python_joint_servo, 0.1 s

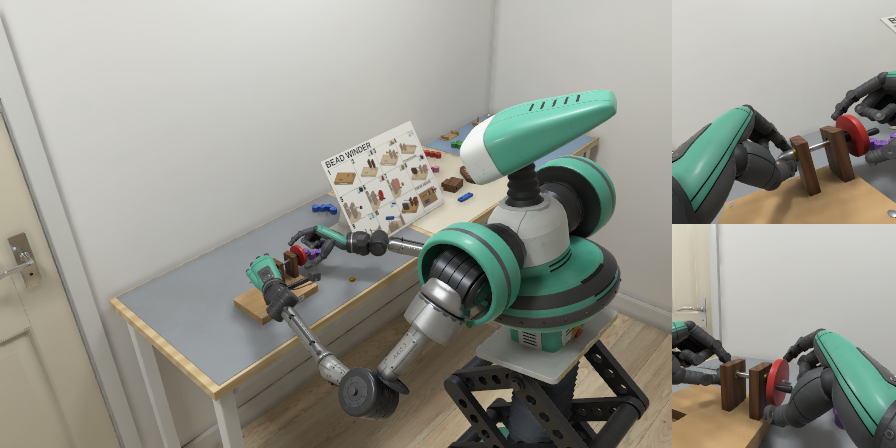R joints 40 0 -37 77 20 -12 34, 652 141 880, 42 76 -50, 77 -1 64, 44, tips 14 7 124, 15 86 125, 6 45 63, -10 43 56, -22 41 51. L joints 23 41 -12 95 84 -17 -21, 652 246 879, 61 -50 -62, -71 0 -70, 3, tips 15 -33 124, 16 -58 126, 7 -45 63, -10 -42 56, -22 -42 51. Torso joints 194. Base. Camera -469 1009 1773, 65 -58 -50, -69 -72 -6
right.servo_j([0.704, -0.001, -0.639, 1.349, 0.341, -0.213, 0.591])
right.gripper.move(0.044)
right.move_thumb(0.014, 0.007, 0.124)
right.move_index(0.015, 0.086, 0.125)
right.move_middle(0.006, 0.045, 0.063)
right.move_ring(-0.010, 0.043, 0.056)
right.move_little(-0.022, 0.041, 0.051)
left.servo_j([0.401, 0.708, -0.202, 1.663, 1.474, -0.292, -0.366])
left.gripper.move(0.003)
left.move_thumb(0.015, -0.033, 0.124)
left.move_index(0.016, -0.058, 0.126)
left.move_middle(0.007, -0.045, 0.063)
left.move_ring(-0.010, -0.042, 0.056)
left.move_little(-0.022, -0.042, 0.051)
torso.move(0.194)
base.move(0.000, 0.000, 0.000)

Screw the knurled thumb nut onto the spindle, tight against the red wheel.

right.gripper.move(0.052)
right.move_thumb(0.015, 0.001, 0.124)
right.move_index(0.015, 0.092, 0.125)
right.move_middle(0.006, 0.045, 0.069)
right.move_ring(-0.010, 0.041, 0.060)
right.move_little(-0.021, 0.039, 0.056)
left.servo_j([0.401, 0.708, -0.202, 1.663, 1.474, -0.292, -0.367])
left.gripper.move(0.000)
left.move_thumb(0.017, -0.047, 0.120)
left.move_index(0.018, -0.043, 0.120)
left.move_ring(-0.010, -0.041, 0.057)
left.move_little(-0.021, -0.042, 0.051)
